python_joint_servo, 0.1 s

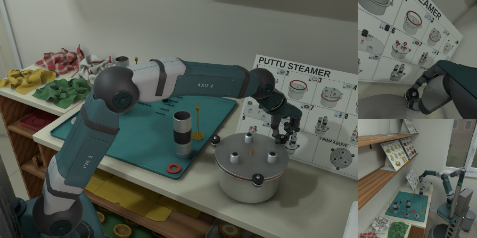R joints 4 25 81 37 0, 701 -27 131, 0 0 -100, 100 -6 0, 12, tips 11 26 125, 18 62 125, 7 44 69. Torso joints 474. Base. Camera 60 -690 781, 35 75 -56, 90 -43 -2
arm.servo_j([0.066, 0.432, 1.417, 0.645, -0.002])
arm.gripper.move(0.012)
arm.move_thumb(0.011, 0.026, 0.125)
arm.move_index(0.018, 0.062, 0.125)
arm.move_middle(0.007, 0.044, 0.069)
torso.move(0.474)
base.move(0.000, 0.000, 0.000)

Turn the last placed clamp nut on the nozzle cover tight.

arm.servo_j([0.067, 0.432, 1.417, 0.647, -0.002])
arm.gripper.move(0.000)
arm.move_thumb(0.019, 0.036, 0.121)
arm.move_index(0.017, 0.054, 0.122)
